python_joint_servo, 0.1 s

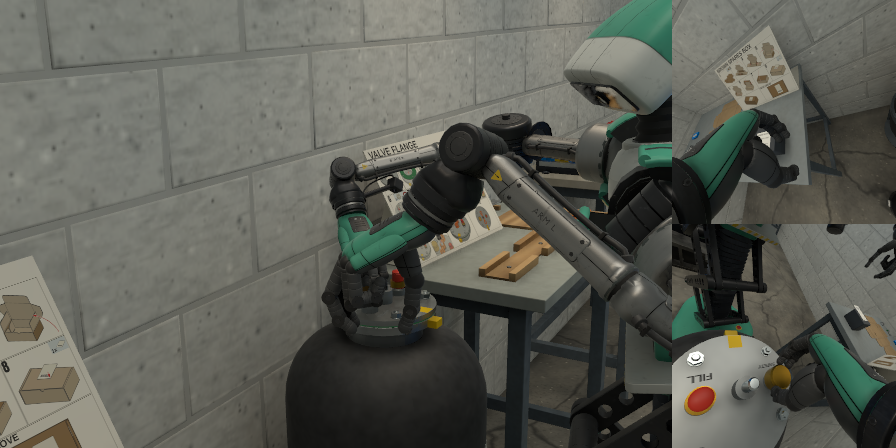R joints 100 33 -104 65 -45 86 81, 520 -138 73, -2 0 -100, -59 81 1, 35, tips 14 22 124, 24 70 125, 6 73 125, -10 43 56, -22 42 51. L joints 136 114 -96 137 82 -91 31, 338 399 232, 0 -1 -100, -99 -17 0, 44, tips 15 -17 125, 24 -76 125, 6 -77 125, -10 -40 66, -22 -39 60. Torso joints 248. Base. Camera 90 1193 567, 34 -91 -26, -94 -34 -3
right.servo_j([1.749, 0.574, -1.810, 1.137, -0.788, 1.504, 1.411])
right.gripper.move(0.035)
right.move_thumb(0.014, 0.022, 0.124)
right.move_index(0.024, 0.070, 0.125)
right.move_middle(0.006, 0.073, 0.125)
right.move_ring(-0.010, 0.043, 0.056)
right.move_little(-0.022, 0.042, 0.051)
left.servo_j([2.370, 1.983, -1.670, 2.389, 1.428, -1.582, 0.549])
left.gripper.move(0.044)
left.move_thumb(0.015, -0.017, 0.125)
left.move_index(0.024, -0.076, 0.125)
left.move_middle(0.006, -0.077, 0.125)
left.move_ring(-0.010, -0.040, 0.066)
left.move_little(-0.022, -0.039, 0.060)
torso.move(0.248)
base.move(0.000, 0.000, 0.000)

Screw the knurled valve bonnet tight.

right.servo_j([1.738, 0.444, -1.803, 0.982, -0.833, 1.709, 1.135])
right.gripper.move(0.037)
right.move_thumb(0.013, 0.020, 0.124)
right.move_index(0.024, 0.071, 0.125)
right.move_middle(0.006, 0.075, 0.125)
right.move_ring(-0.010, 0.044, 0.056)
left.servo_j([2.370, 1.985, -1.670, 2.388, 1.428, -1.582, 0.547])
left.move_ring(-0.010, -0.040, 0.067)
left.move_little(-0.021, -0.040, 0.059)
